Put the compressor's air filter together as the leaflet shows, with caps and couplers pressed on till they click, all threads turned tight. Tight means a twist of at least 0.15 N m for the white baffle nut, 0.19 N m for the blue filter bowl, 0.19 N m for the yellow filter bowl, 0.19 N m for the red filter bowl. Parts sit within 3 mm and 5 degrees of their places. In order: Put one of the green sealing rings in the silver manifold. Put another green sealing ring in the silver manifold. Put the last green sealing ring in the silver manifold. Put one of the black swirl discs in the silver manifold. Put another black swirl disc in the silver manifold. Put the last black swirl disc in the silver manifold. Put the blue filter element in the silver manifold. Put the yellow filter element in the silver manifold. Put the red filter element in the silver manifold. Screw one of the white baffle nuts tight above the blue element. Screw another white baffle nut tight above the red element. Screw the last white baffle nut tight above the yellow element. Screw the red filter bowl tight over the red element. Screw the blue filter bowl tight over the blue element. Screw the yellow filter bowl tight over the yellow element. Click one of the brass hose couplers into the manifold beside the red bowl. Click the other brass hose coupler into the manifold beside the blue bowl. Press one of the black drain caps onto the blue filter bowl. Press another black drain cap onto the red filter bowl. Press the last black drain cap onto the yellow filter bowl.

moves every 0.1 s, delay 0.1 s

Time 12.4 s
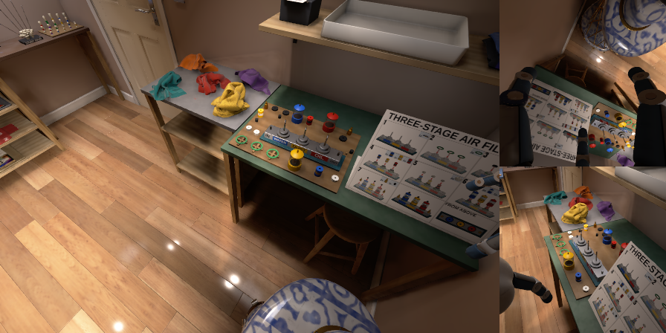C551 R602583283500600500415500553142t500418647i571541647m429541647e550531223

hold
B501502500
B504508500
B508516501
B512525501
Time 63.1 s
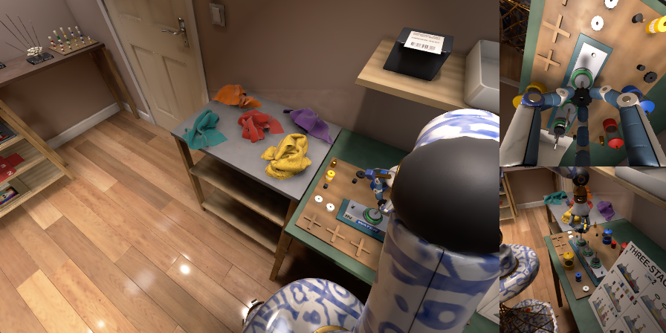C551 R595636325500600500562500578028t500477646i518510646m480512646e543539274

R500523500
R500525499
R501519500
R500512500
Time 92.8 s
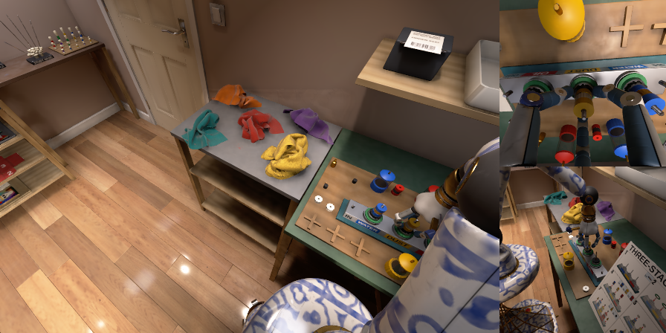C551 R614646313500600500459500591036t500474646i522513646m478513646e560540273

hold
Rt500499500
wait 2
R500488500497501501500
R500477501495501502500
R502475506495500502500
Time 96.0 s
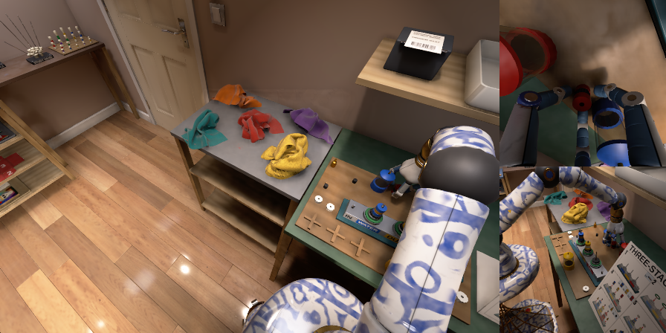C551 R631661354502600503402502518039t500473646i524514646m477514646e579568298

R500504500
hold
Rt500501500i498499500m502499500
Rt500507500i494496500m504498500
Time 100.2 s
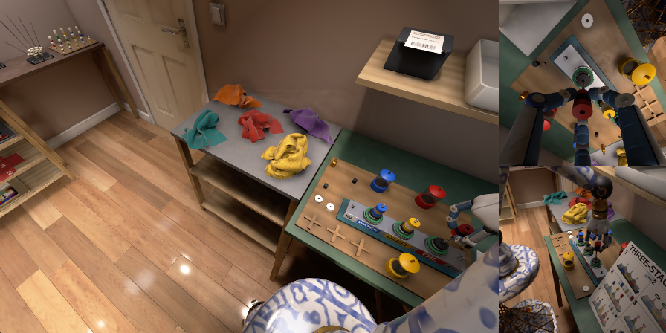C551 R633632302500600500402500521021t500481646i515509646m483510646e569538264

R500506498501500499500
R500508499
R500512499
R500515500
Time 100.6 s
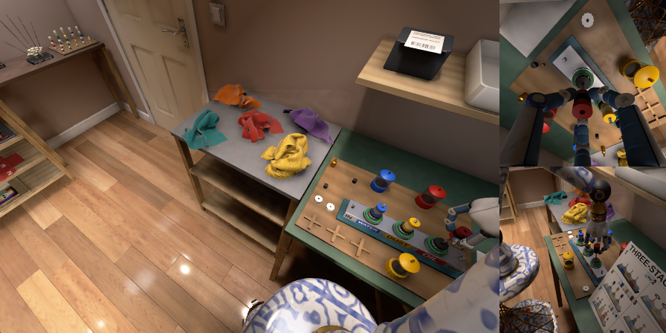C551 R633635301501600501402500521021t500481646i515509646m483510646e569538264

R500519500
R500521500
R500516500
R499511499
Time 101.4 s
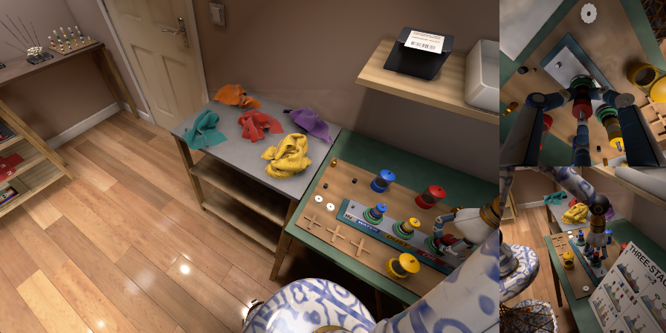C551 R633646301501600501402500521021t500481646i515509646m483510646e572541268

hold
Rt500503499i496499498m504497498
Rt500499500i499500500m501500500
Ri501500500m499501500
Rt500498500i502501500m499501500
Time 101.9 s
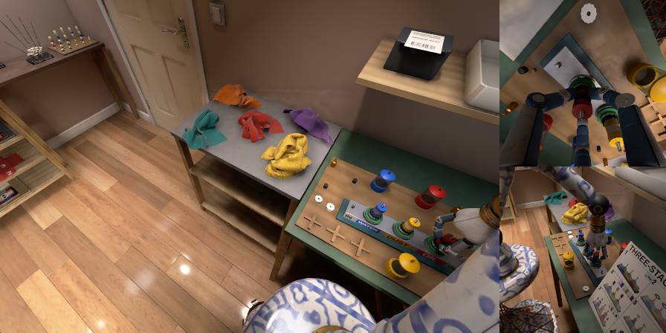C551 R633646301501600501402501521022t500481646i516509646m482510646e572541268

Rt500498500i502501500m498501500
Rt500497500i502502500m498501500
Rt500495500i505503500m496502500
Rt500495500i505503500m496502500
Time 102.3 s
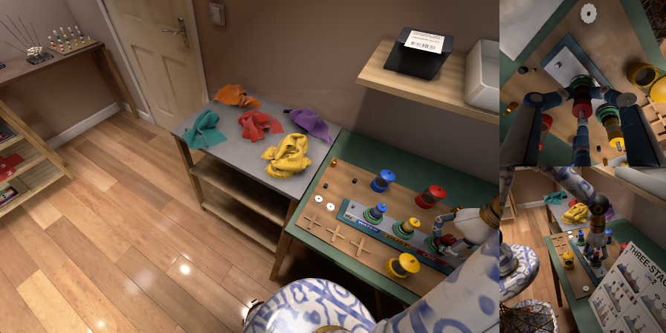C551 R633646301501600501402501521027t500478646i518510646m481511646e572541268

Rm497502500
Rt500498501i503502501
hold
hold
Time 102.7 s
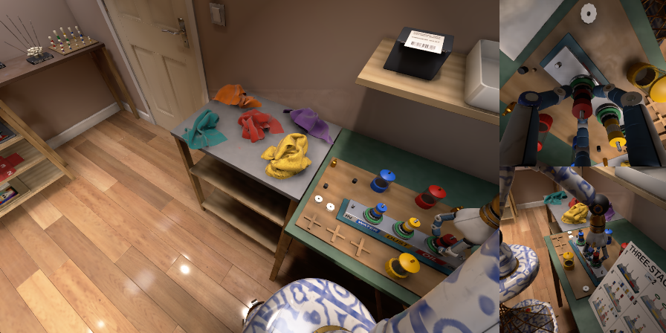C551 R633646301501600501402501521038t500473646i523513646m477513646e572541268

R500495500
R500489500
R497477502
R492466505500499501500
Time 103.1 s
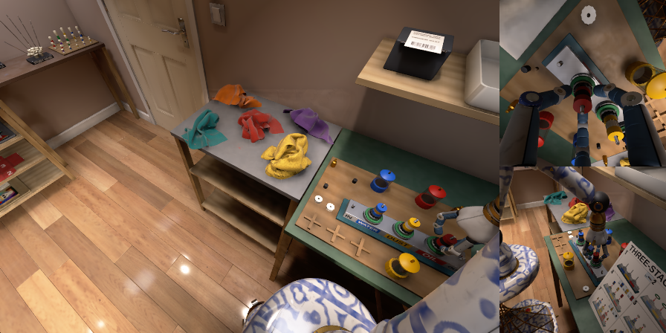C551 R633642301501600501402501521038t500473647i524514647m477513646e571540267

R481466511500498501500
R469472519499496500500
R459484526499495500500
R454494528500495500500
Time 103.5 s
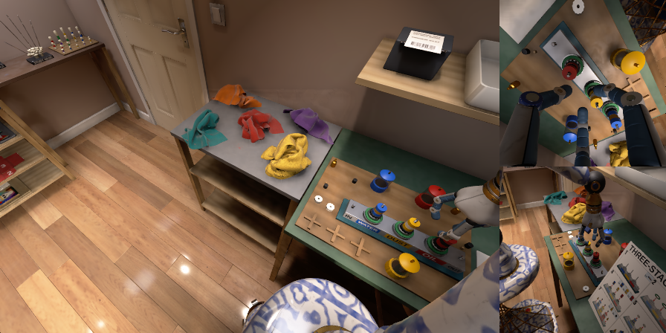C551 R622629307501600501401501517038t500473647i524514647m477513646e565536261

R452499529500495501500
R450500529500495501500
R450500530500495501500
R451502529500495501500e487500508
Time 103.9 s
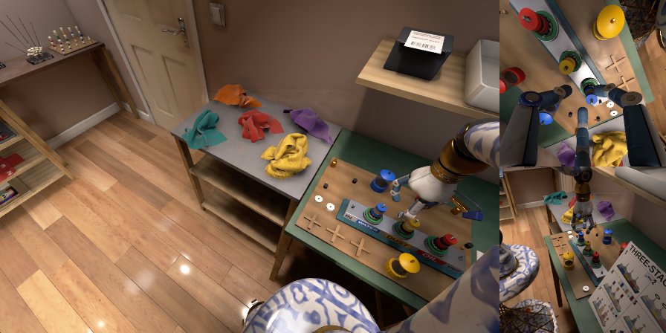C551 R601629320501600500400501510038t500473647i524514647m477513646e558534259

R451509529500495501500
R451518530500494501500
R451531529500494501500
R452541528500495500500
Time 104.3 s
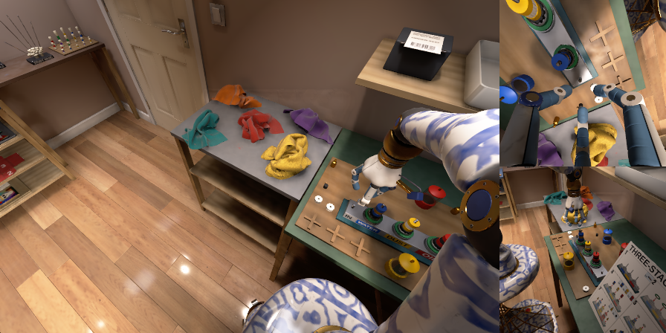C551 R579635333500600500400500501038t500473647i524514647m477513646e553536265

R456544526501496500500
R463541522501496501500
R476529514501497501500
R488516508
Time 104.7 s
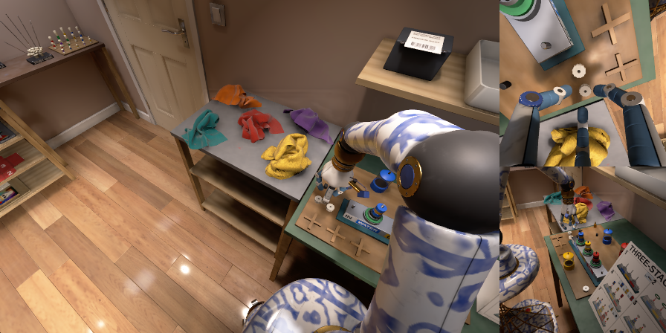C551 R561653343500600499400500495038t500473647i524514647m477513646e549542278

R496506503
hold
hold
hold
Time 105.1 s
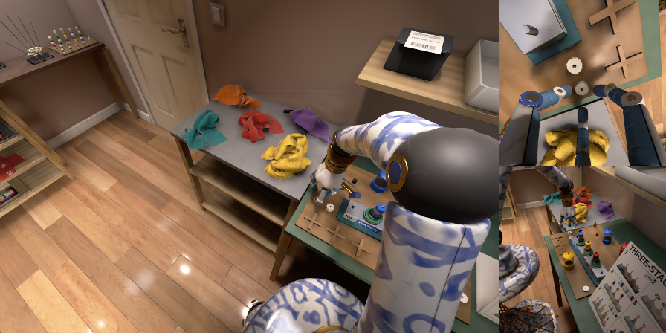C551 R559655345500600500400500494038t500473647i524514647m477513646e548544281

hold
R500509500
R500518500
R501519501
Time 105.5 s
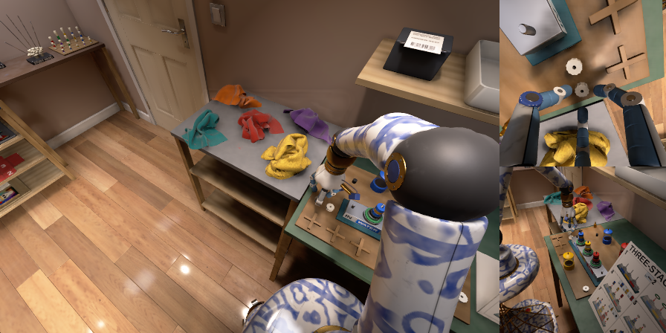C551 R559658345500600500400500494038t500473647i524514647m477513646e548544282

R501515501
R500510500e497505506
hold
hold
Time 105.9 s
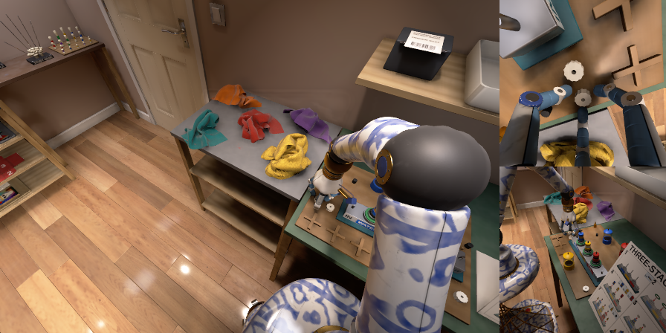C551 R559663345500600500400500494038t500473647i524514647m477513646e548547286

Rt500506500i495497500m504498500
Rm508495500
Rt500506500m504498501
Rt500506500i495497500m504498500
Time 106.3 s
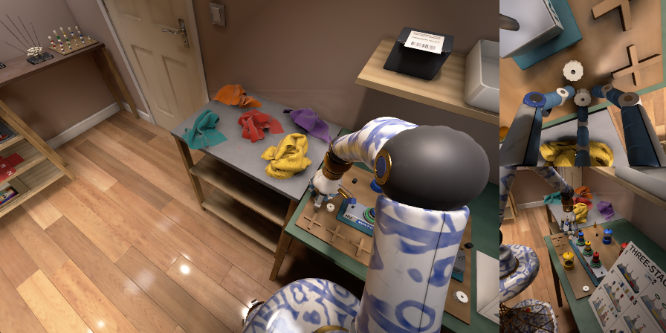C551 R559663345500600500400500494029t500478647i520512647m481511647e547547286

Rt500502499i498499499
Rt500505498i493496497m507496497
Rt500509496i488493494m512493494
Rt500511495i486492493m514492492
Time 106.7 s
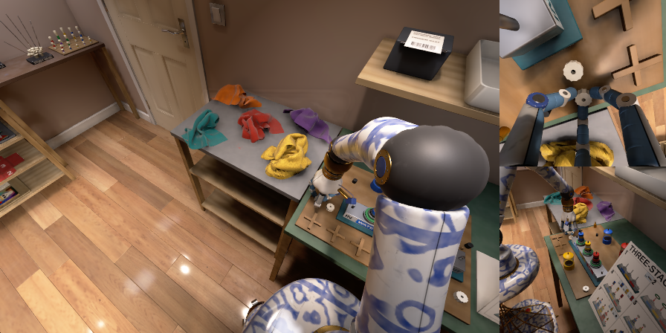C551 R559663345500600500400500494022t500481646i517510646m484510646e547547286

Rm513493494
Rm513493494
Rt500509496
hold
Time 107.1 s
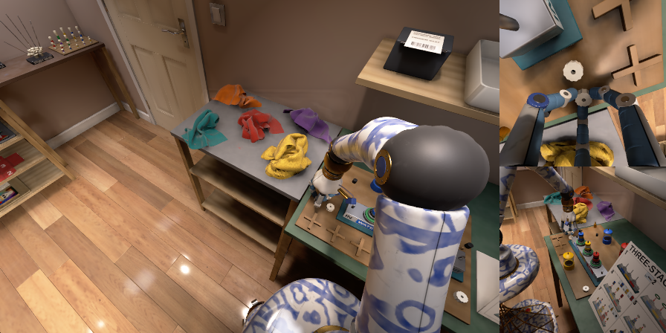C551 R559663345500600500400500494020t500483646i517510646m484509646e548547286

hold
R501495500500499500500t500506498i491495496m509496496
R503488499500497500500
R510474494500489500500
R519461488500479500500
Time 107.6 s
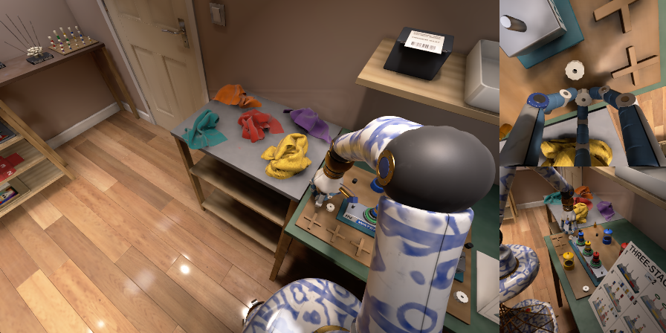C551 R560661345500600500400500492021t500482646i517509646m484509646e548546285

R532454482500466500500
R541451476500456500500t500508496i489493495m511495495
R546451474500451500500t500509496i488493494m512494494
R544456474499452500500t500510496i487492494m513493494
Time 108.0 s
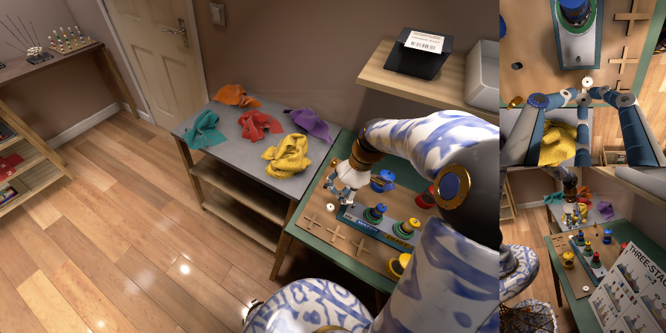C551 R573642337500600501415500447021t500482646i517509646m484509646e554538270

R531473482499466500500e513494480
R517490491499482500500t500509496e520499487
R511497494500489500500i487492493e528501487
R510497494500490501500e532503484
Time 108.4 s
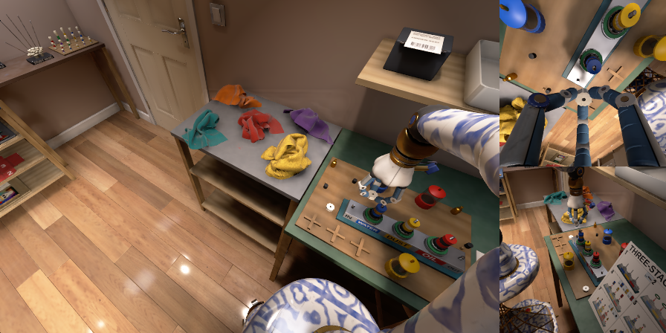C551 R587630329500600500453500412020t500482646i517509646m485509646e561535260

R509495494500490501500e533505484
R509495495501490501500e533506483
R509495495501490500500e532508483
R509496495501490500500e531510485
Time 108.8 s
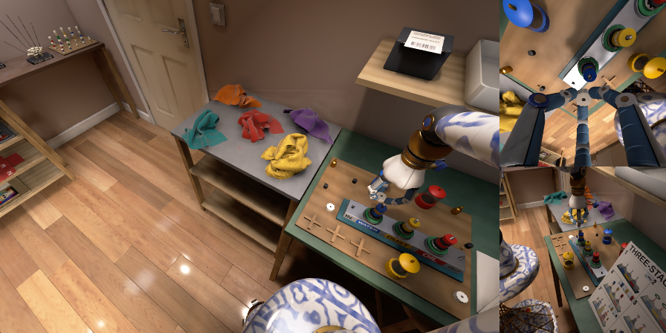C551 R591628326500600499467500406020t500482646i517509646m485509646e575537253

R508497495500490501500e530511486
R507498496500492501500e525511489
R504499498501496500500e514506494
Re504502498
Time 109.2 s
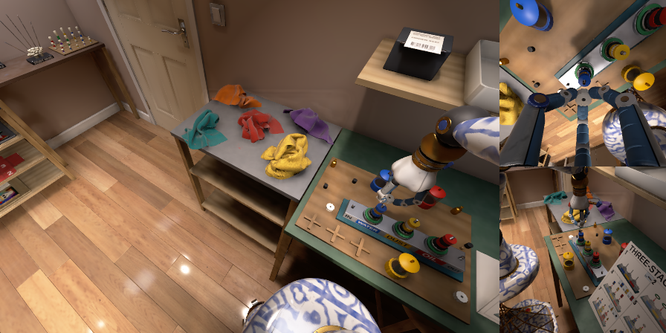C551 R595627324500600500481500402020t500482646i517509646m485509646e587541247

hold
hold
R500500500
hold
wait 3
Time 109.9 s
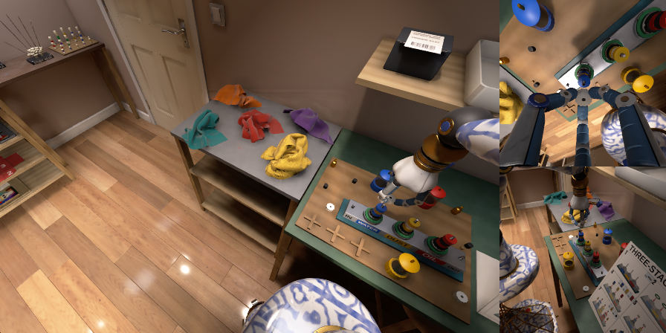C551 R595627324500600500482500402020t500482646i517509646m485509646e588542246

R502508500e509506502
R503516501e518511502
R502517501e517511502
R501513500e512508502
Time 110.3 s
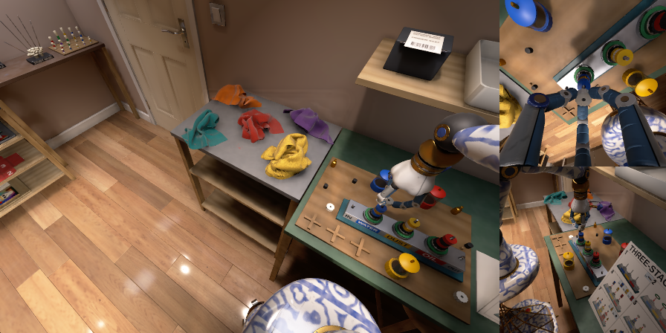C551 R596632325500600500482500402020t500482646i517509646m485509646e592544247

R500509500e510507501
R500507500e508506501
R500506500e505504501
R500505500
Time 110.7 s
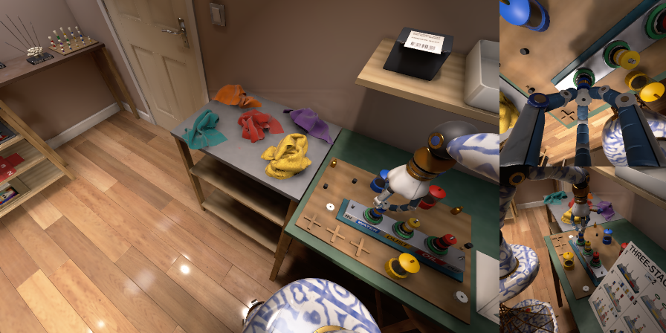C551 R596636325500600500482500402020t500482646i517509646m485509646e597548247

R500504500
hold
R500501500
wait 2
R500500500499524500500
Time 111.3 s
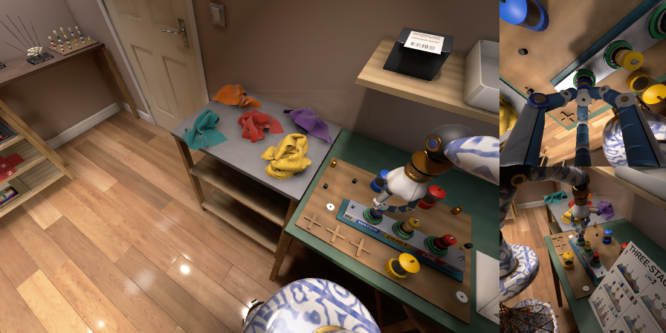C551 R596638325500600500482500402020t500482646i517509646m484509646e598548248

R500500500499548500500
R500500500499556500500
R500500500499556501500
R500500500499557501500
